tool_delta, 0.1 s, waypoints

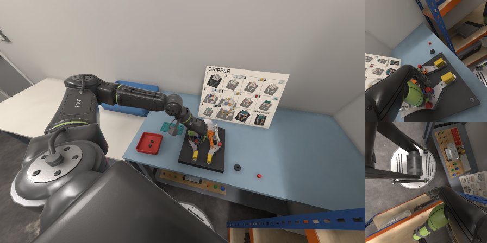R 201 669 -231, 18 76 -63, -23 65 72, 96, tips 15 -12 123, 21 106 124, 4 106 125, -13 107 122, -28 104 102. L 69 498 311, 0 100 0, -98 0 17, 8, tips 15 -31 124, 24 -54 125, 6 -55 125, -10 -43 56, -22 -42 51. Base. Head 33 49. Camera 1425, 0 76 65, 100 0 0

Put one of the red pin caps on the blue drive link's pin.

R500500500500500500500 L500500502500500500492t499490497i499504498m500505498r500501500l500500500 B500500500 E496499
